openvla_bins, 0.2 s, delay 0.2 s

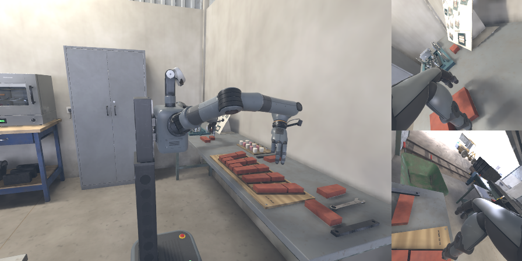R 387 123 923, -3 98 20, -39 18 -90, 83, tips 17 -3 124, 28 96 125, 6 97 125, -13 40 67. L 168 34 2006, 0 98 21, 18 21 -96, 87, tips 17 5 124, 28 -98 125, 6 -99 125, -13 -41 66. Base. Camera 530, 1 -98 -22

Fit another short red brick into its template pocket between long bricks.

128 128 128 128 128 128 221 128 128 128 128 128 128 128 128 128 128 128 128 127 130 128 128 128 128 233 128 127 128 128 128 128 128 128 128 128 128 128 128 128 128
